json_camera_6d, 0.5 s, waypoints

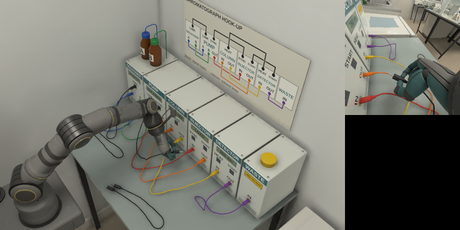R 9 149 1378, 51 48 71, -4 84 -54, 2, tips 15 27 90, 16 46 92, 5 38 53. Base. Camera 1163, -1 -73 -68
{"arm": {"position": [0.009, 0.149, 1.378], "rotation": [0.858, -0.250, -0.448, -0.038, 0.840, -0.542], "gripper": 0.002, "thumb": [0.015, 0.027, 0.090], "index": [0.016, 0.046, 0.092], "middle": [0.005, 0.038, 0.053]}, "base": [0.000, 0.000, 0.000]}

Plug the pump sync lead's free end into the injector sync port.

{"arm": {"position": [0.051, 0.117, 1.406], "rotation": [0.773, -0.633, -0.045, 0.466, 0.614, -0.636], "gripper": 0.001, "thumb": [0.017, 0.040, 0.083], "index": [0.018, 0.033, 0.084], "middle": [0.005, 0.038, 0.053]}, "base": [0.000, 0.000, 0.000]}
